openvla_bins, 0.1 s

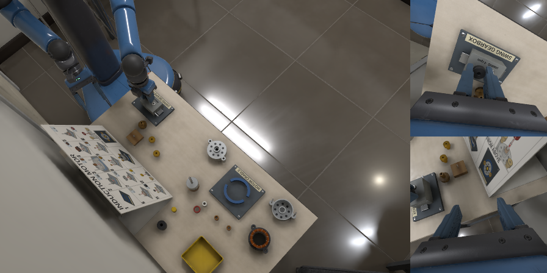R -426 -134 1443, 43 79 44, -84 53 -14, 70. L -224 -155 1469, 9 38 92, 85 45 -26, 23. Base. Camera 2146, -9 -37 -92

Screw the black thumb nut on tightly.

128 128 128 128 128 128 190 128 128 128 132 144 170 40 128 128 128
